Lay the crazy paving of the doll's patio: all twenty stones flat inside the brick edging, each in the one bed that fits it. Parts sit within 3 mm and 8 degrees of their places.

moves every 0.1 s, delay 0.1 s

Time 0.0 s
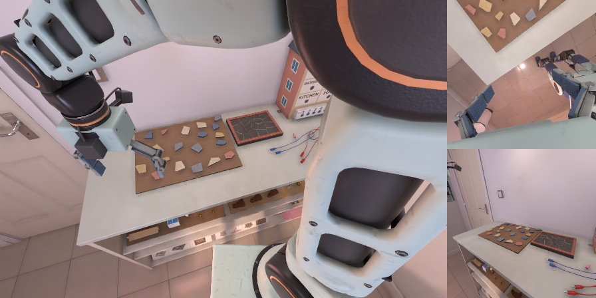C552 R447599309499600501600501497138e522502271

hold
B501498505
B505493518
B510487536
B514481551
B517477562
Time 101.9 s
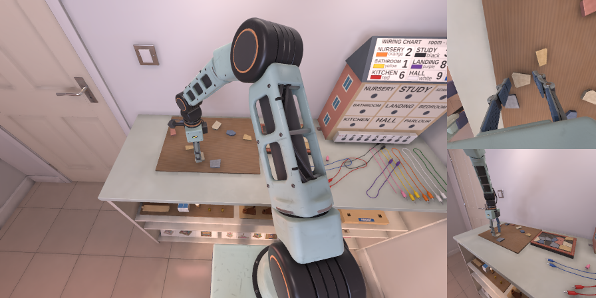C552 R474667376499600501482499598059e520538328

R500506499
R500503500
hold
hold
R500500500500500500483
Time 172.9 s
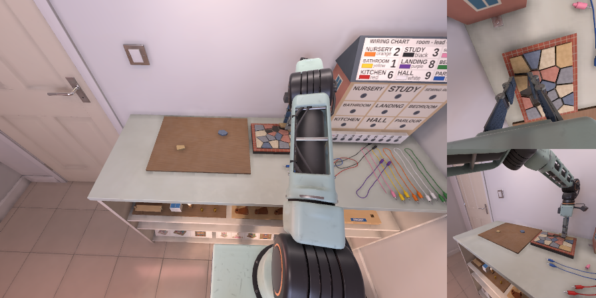C552 R583662419500600499497499400033e553565341

R500505500501501500500
R500504500
R500503500501500500500
hold
R500500500
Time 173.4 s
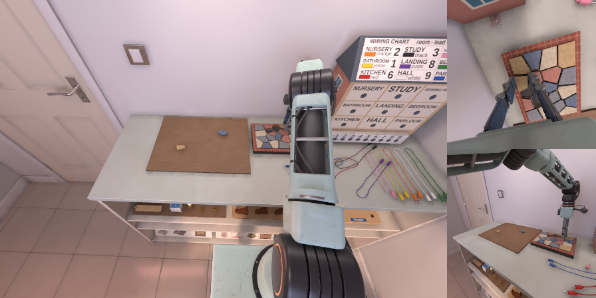C552 R583664419500600501496501400033e553565341

hold
hold
R500500500500500500510
R500500500500500500507
hold
hold
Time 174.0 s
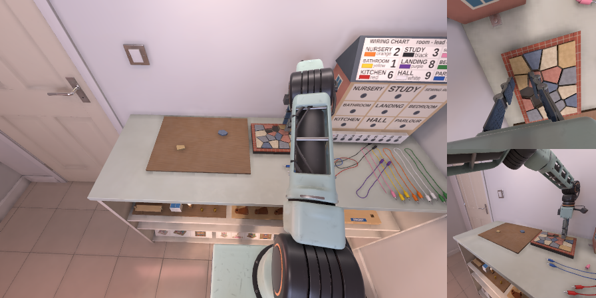C552 R583664419500600501496501400040e553565341

R499498499
R497494499
R490491498
R479490495
R465492492500500500497
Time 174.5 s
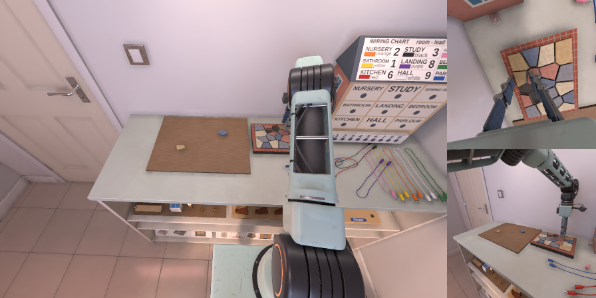C552 R578661418499600501496501400040e550560340

R453494489
R446497487499500499500
R442498486
R440499486
R440500486500499500500
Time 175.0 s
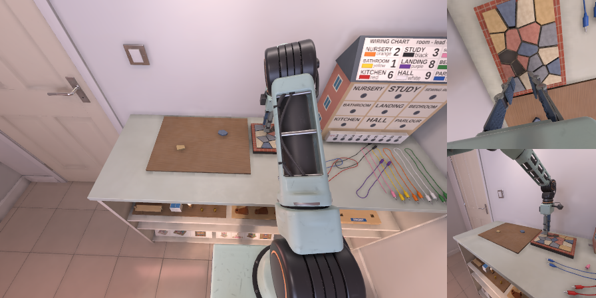C552 R552659412500600501496501400037e535549336

R439500486
R440500486
R438500486
R439500486
R441500486
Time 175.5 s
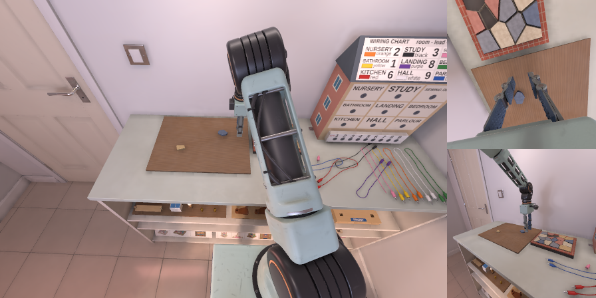C552 R519659404500600501497501400037e517542330

R441500486499499500500
R439500486
R439500486
R439501486
R440502486
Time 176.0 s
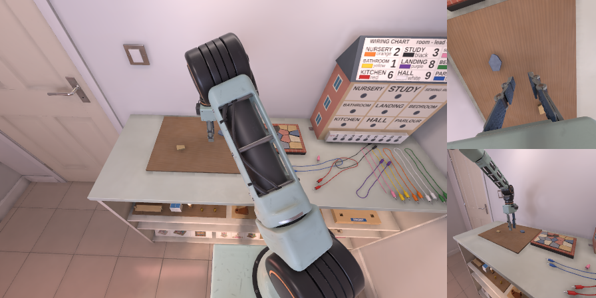C552 R483659396501600500498501400037e498544323

R440504487500499500500
R444507487
R450508489
R461508491
R474506494
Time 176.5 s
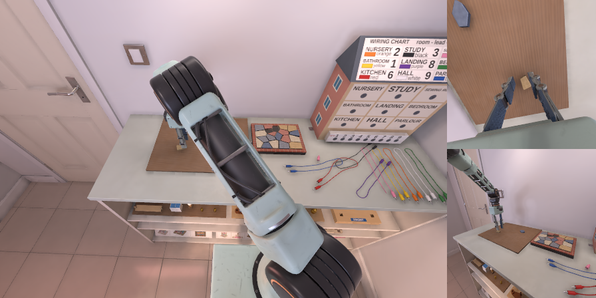C552 R456662390501600500499500400037e487550319

R487504497
R494502499
hold
hold
hold
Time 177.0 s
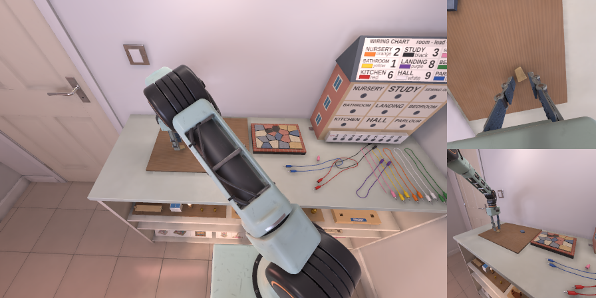C552 R450664389501600500499500400037e483553318

hold
hold
R499504500
R499508500501499501500
R499510500
R499509501
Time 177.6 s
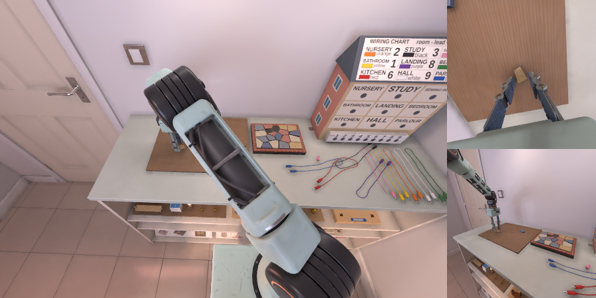C552 R450666389500600501500501400037e483554319

R499506501
R500503500
R500501500
hold
R500501500500500500484
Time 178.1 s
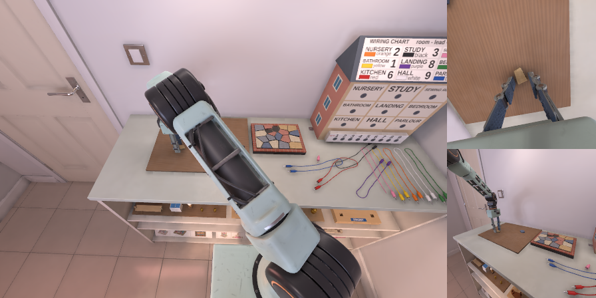C552 R450668389500600501500501400037e483555319

hold
hold
hold
hold
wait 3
R502491500
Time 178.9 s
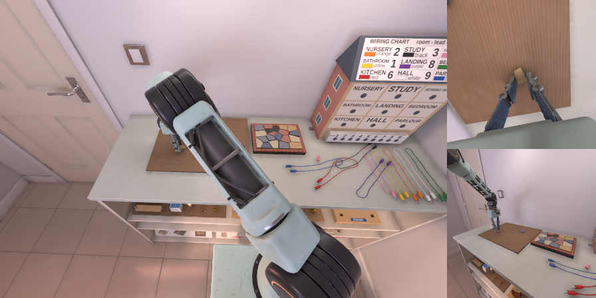C552 R450668389500600501500501400026e483555319

R506482501
R516477504
R528480506499499500500
R542485510
R553491512499499500500
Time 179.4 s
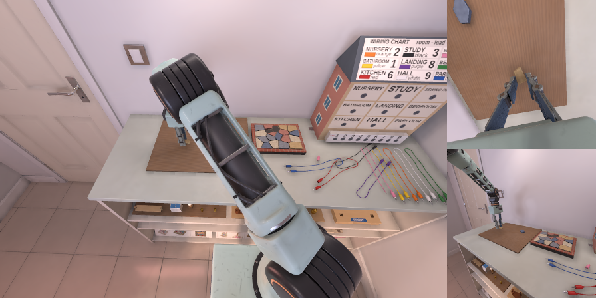C552 R459659391499600501501501400026e487548318

R560496514500498500500
R560498514500498500500
R561499513
R562500514500498499500
R563500515
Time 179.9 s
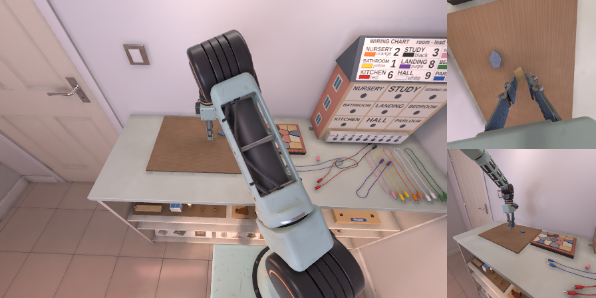C552 R495657399499600501504501400026e505541325

R562500514500498500500
R563500514
R561500514500499500500
R561501514500498499500
R561503514500498499500
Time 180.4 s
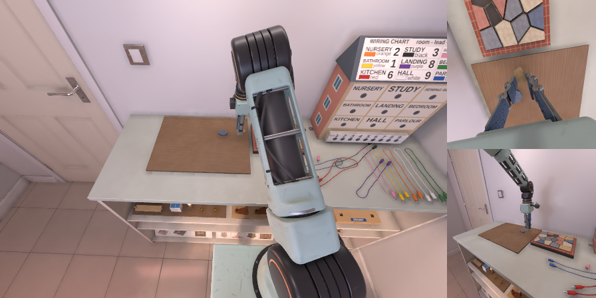C552 R529658407499600501507501400026e522543331

R560505514500498500500
R558507513
R546507510501499500500
R534507508
R519505505
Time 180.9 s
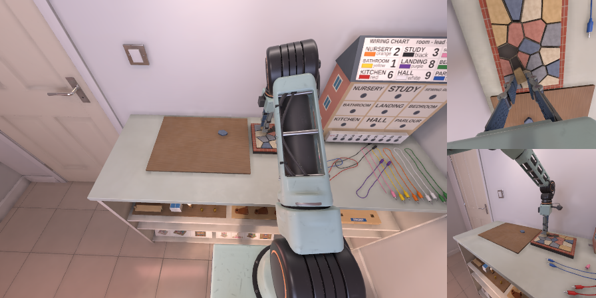C552 R556661413499600501510501400026e538550337

R509502503
hold
R501500500
hold
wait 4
R500502500499499500500
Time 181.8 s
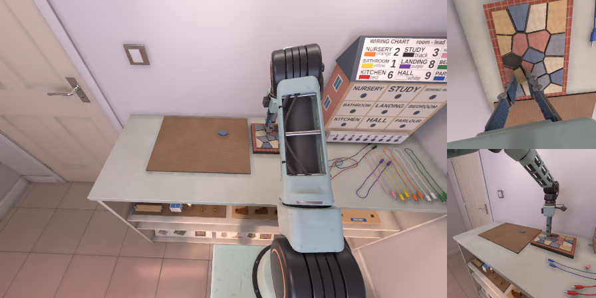C552 R559662413500600501510501400026e539551337

R501504500
R501506500500499500500
R500505500
R500504499
R500502500
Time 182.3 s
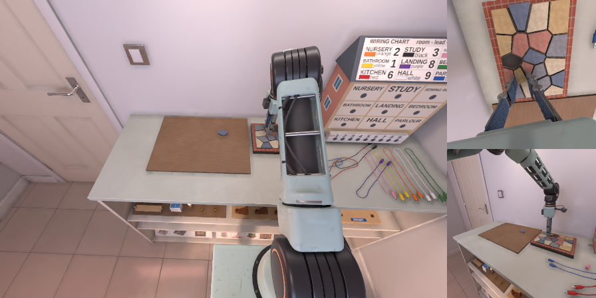C552 R559664413500600501511501401026e539553338

hold
hold
hold
R500500500500500500510
R500500500500500500507
hold
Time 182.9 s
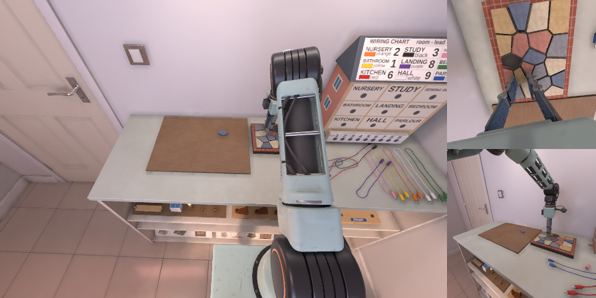C552 R559664413500600501511501401032e539553338

hold
R499498500500499500500
R497494500500498500500
R489491500500493500500
R477489500500485500500
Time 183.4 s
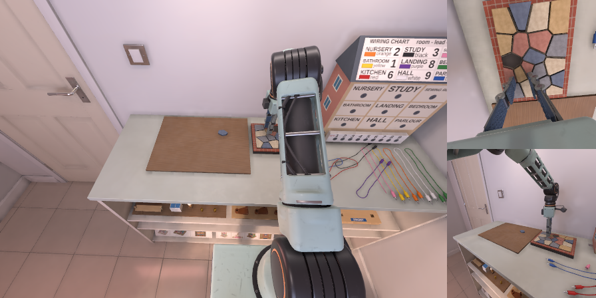C552 R558662413500600501514501401033e538551337

R463491500500477500526
R451494499500469500500
R441498500500462500500
R438501500500460500500
R437504500500459500500
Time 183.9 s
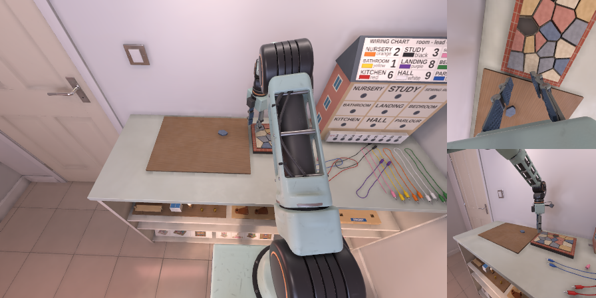C552 R533659413500600501563501423059e529548336

R440506500500461500500
R447508499500466500500
R458509499500473501500
R471507500500482501500
R485503501500490501500
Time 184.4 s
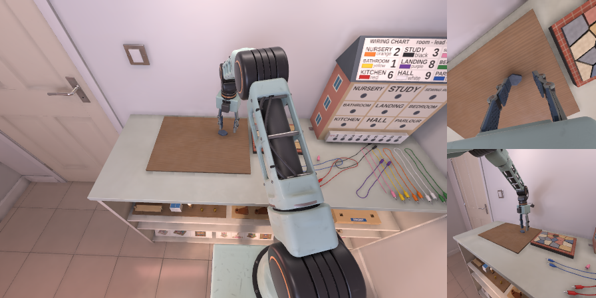C552 R506663413500600500597500475059e520553336

R494501500500496501500
hold
hold
R500500500
hold
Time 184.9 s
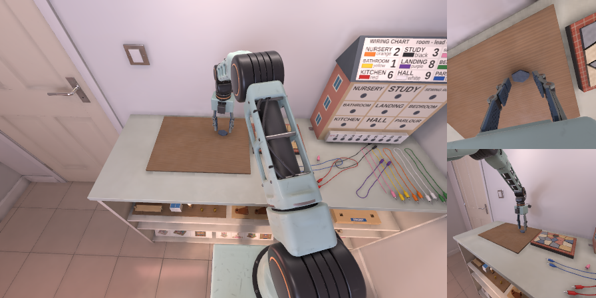C552 R503663413499600501598501480059e520553337

hold
R500504500
R499508500501500499500
R499510500
R500509500
R501507500
hold
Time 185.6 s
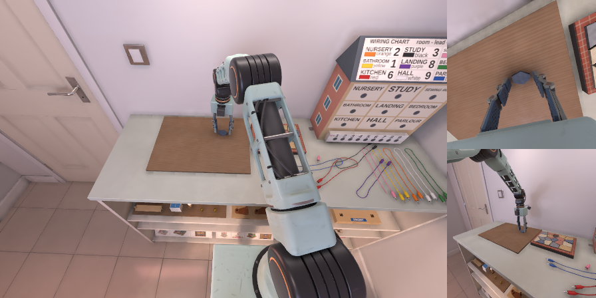C552 R503668413500600501598500480059e519555337

R500501500
R500501500500500500483
hold
hold
hold
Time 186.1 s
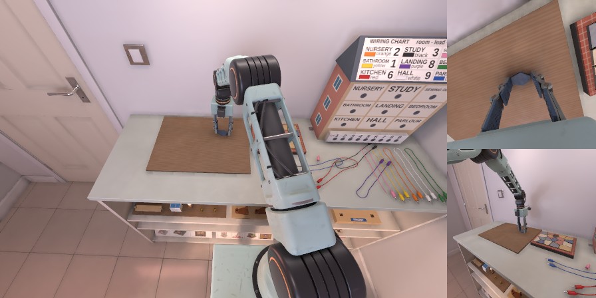C552 R503668413500600501598500480048e519556337

hold
hold
R502491500500502500500
R506482501500504500500
R516477502500509500500
R528479502499516500500
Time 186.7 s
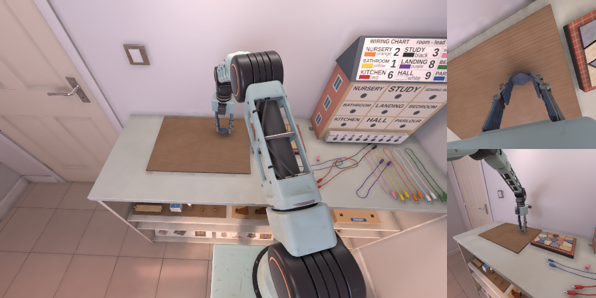C552 R506662414500600502596500473047e520552336

R542485503499525500500
R552491504500531500500
R559496504500535500500
R562498504500537499500
R561501504500537499500
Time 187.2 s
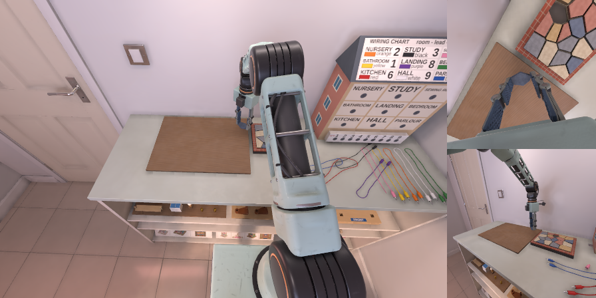C552 R534657415500600501566500425047e530549336

R561503505500536499500
R559505505500534500500
R557507504500533500500
R545507503501527499500
R534506502501521499500
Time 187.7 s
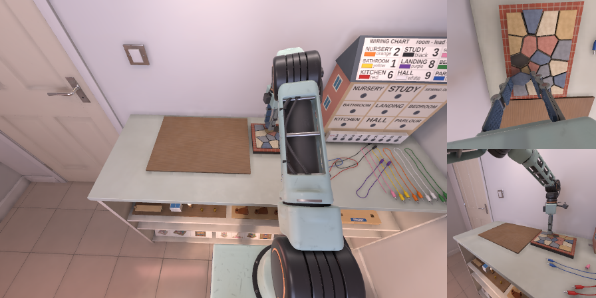C552 R564660417500600500509500400047e542556339

R519504502501512499500
R509502501500505499500
R503501500500502499500
R501501500
hold
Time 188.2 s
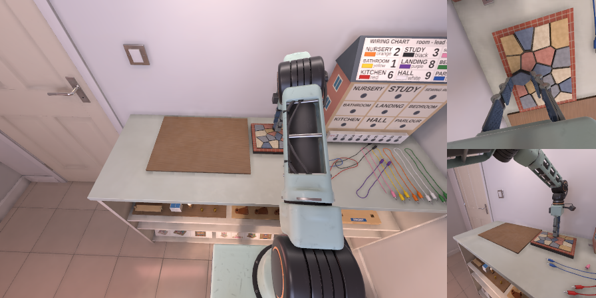C552 R570662418501600500497500400047e545558340

hold
hold
hold
R500500500500500501500
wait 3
R499502499
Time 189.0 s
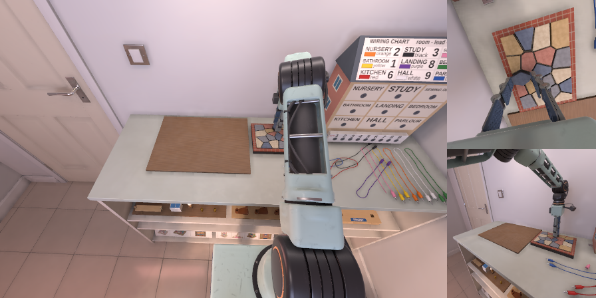C552 R570662418501600500497500400047e545558340

R499504499
R499505499
R500505499
R500503500
R500501500
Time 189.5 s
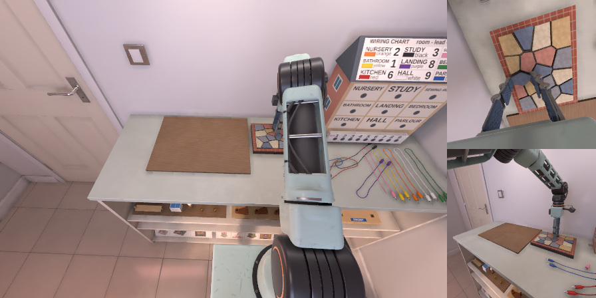C552 R570664417501600500497500400047e545559340

hold
R500500500
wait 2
R500500500500500500510
R500500500500500500507
hold
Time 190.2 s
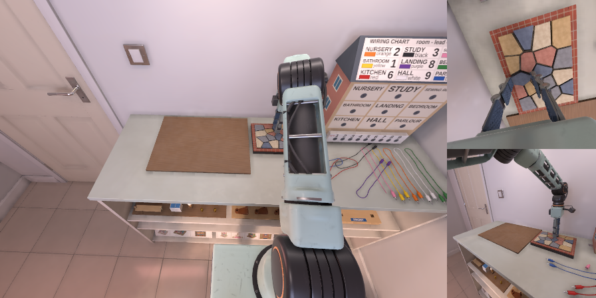C552 R570664417501600500497500400054e545559341

hold
hold
R501497499
R503492498
R507487494
R511483490500500500540
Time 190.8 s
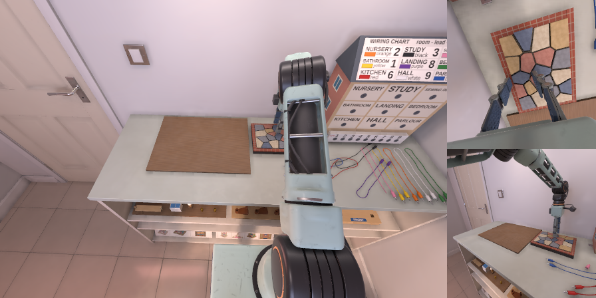C552 R571661416501600501497501400054e545556339

R517478485500500500540
R522475481500500500540
R523475480500501501540
R523476481500501501540
R519480484500500500540
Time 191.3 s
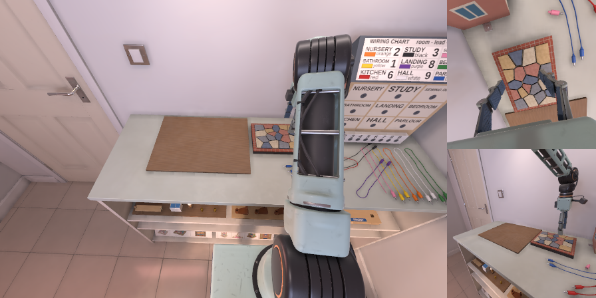C552 R582648407500600502496502400104e549543332

R514486488499500500535
R508492493499500500500
R504496497
hold
hold
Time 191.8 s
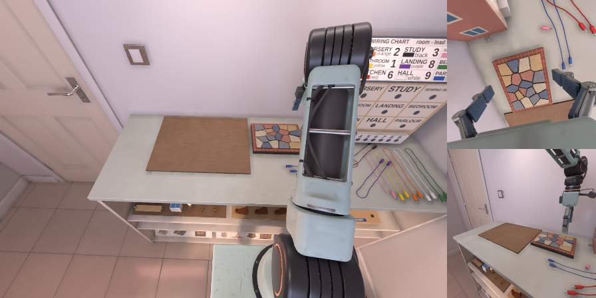C552 R587644403500600501496501400138e551540330

hold
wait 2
R501502500500500500460
R502505501500500500460
R504512504500500500460
R507519506500500500460
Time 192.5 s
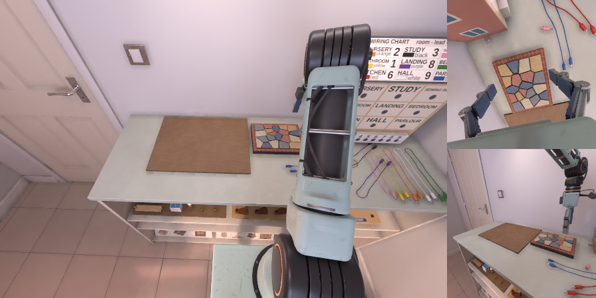C552 R587646404500600501496501400115e552542331

R510526509500500500460
R511529509500500500460
R510528509500500500460
R509522507501500499460
R505514505501500499460
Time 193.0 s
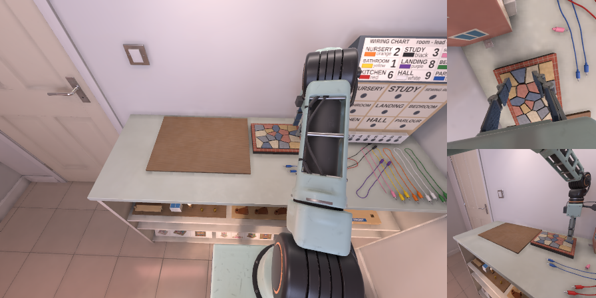C552 R593660408500600500496500400043e556554336

R502507503501500500460
R501502501500500500472
R501500500500500500500
hold
hold
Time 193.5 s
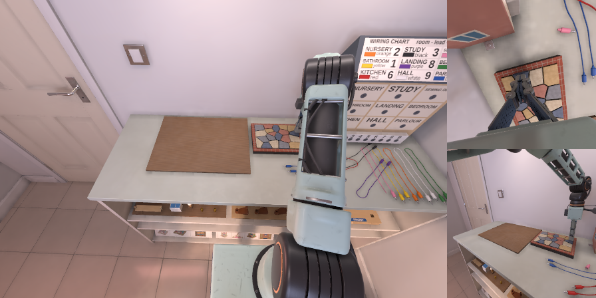C552 R594662409500600501496501400000e557556337

hold
R500501500
R500503500
R500504500
R500503500
R500503500
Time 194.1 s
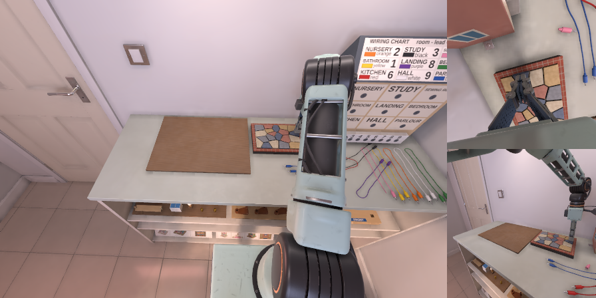C552 R594663409500600501496501400000e557556337

R500503500
R500504500
R500503500
R500500500
hold
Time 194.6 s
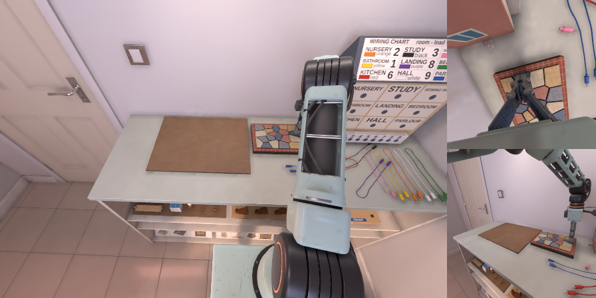C552 R594664409501600501496501400000e557557338

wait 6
R500501500
R500502500
R499503500
R498502500
R497502500
R495502501
R495502501
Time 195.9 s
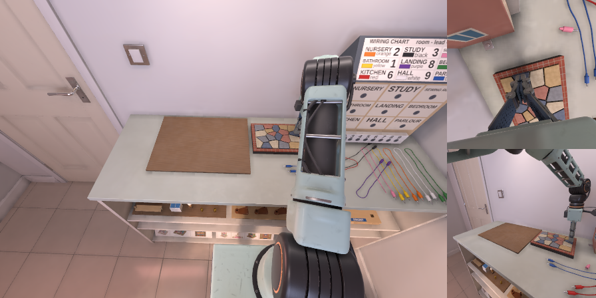C552 R593664409501600501496501400000e557557338

R497501501
hold
R499501500
R500502500
hold
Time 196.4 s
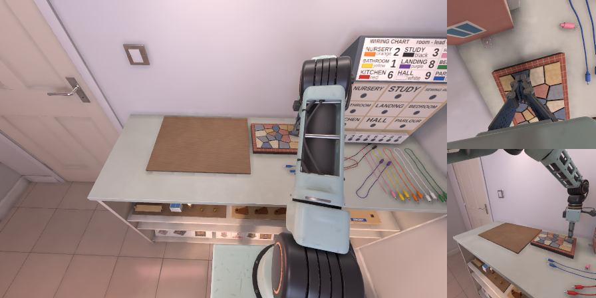C552 R592665409500600501496501400000e556557338

hold
hold
R500495500
R500490500500500500540
R500486500500500500540
R500488500500500500540
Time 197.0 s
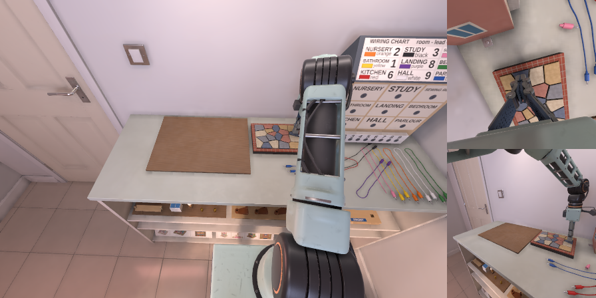C552 R592662409500600501496501400005e556555337

R500491500500500500540
R500494500500500500540
R500497500500500500539
hold
hold
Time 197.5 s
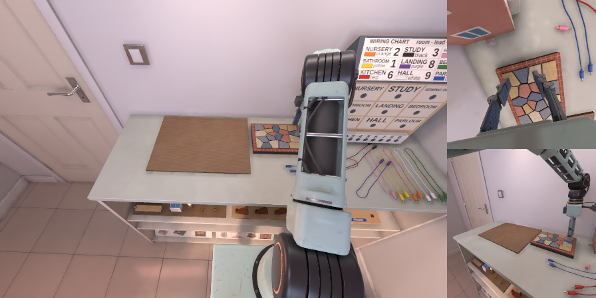C552 R592658409500600501496501400073e556553336

hold
hold
R500500500500500500460
R500501500500500500460
R500501500500500500460
R500500500500500500460
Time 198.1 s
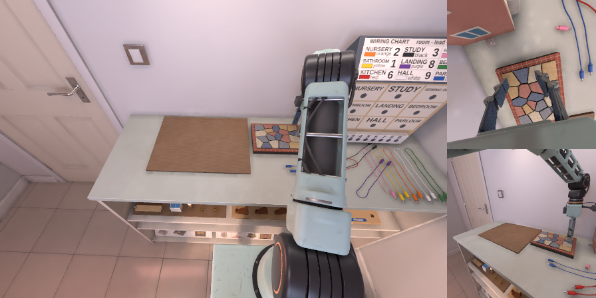C552 R592659409500600501496501400064e556553337

R500500500500500500460
R500500500500500500460
R500500500500500500470
hold
hold
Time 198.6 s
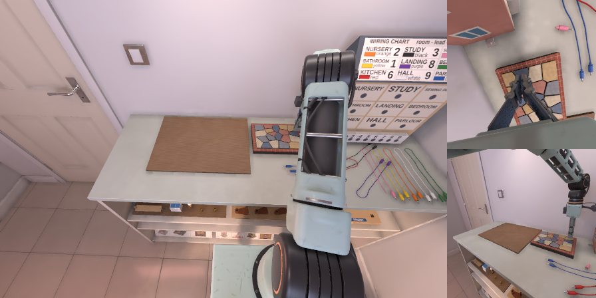C552 R592659409500600501496501400000e556554337

hold
R500501500
R500503499
R501505499
R501506499499500500500
R501506499
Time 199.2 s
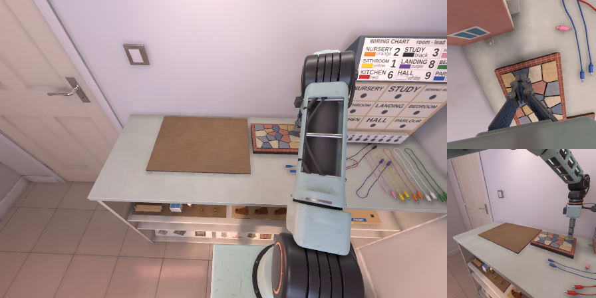C552 R592660409500600501496501400000e556554337

R501505499
R501504499
hold
R500501499
hold
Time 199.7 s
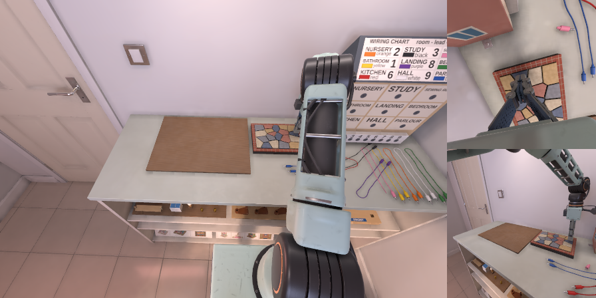C552 R592662408500600500496500400000e556555337

hold
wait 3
R500501500
R500502500
R500503500
R500504500
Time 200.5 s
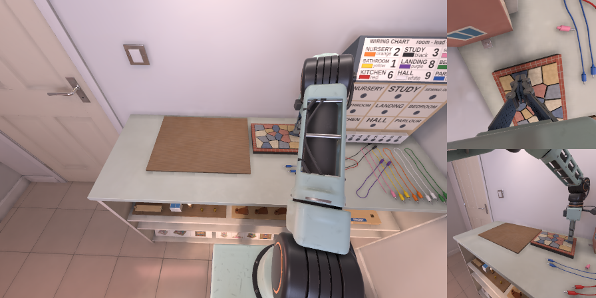C552 R592663408500600500496500400000e556556337

R500504500
R500503500
R500503500
R500503500
R500503500
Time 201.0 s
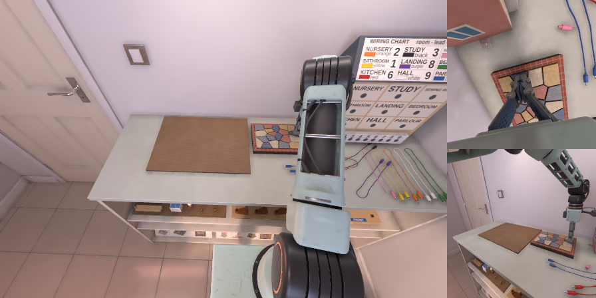C552 R592665408500600500496500400000e556556338

R500503501
R500504500
R500500500
hold
hold
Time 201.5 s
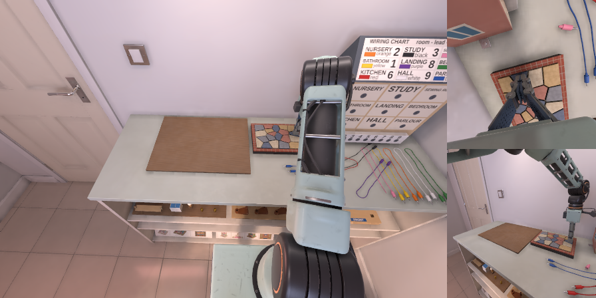C552 R592665408500600500496500400000e556557338

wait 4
R500501501
R500502501
hold
R500502501
R500502502
R501502503501500500500
